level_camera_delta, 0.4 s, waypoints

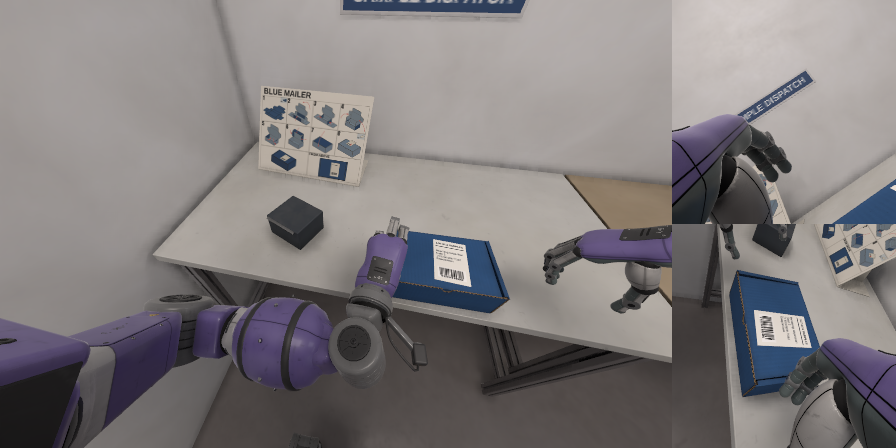R 412 346 173, 17 97 -18, -61 24 76, 64, tips 15 7 125, 21 86 125, 4 87 126, -12 87 122. L 115 368 277, 26 62 74, -20 79 -58, 86, tips 16 17 120, 24 -84 125, 6 -84 125, -10 -40 66. Base. Head 12 47. Camera 1382, 0 73 68, 100 0 0

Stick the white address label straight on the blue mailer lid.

R504500499499500500499t500500499i501500500m500500500r500500500 L471489500500500500474t499474504i500500500m500500500r500500499 B500500500
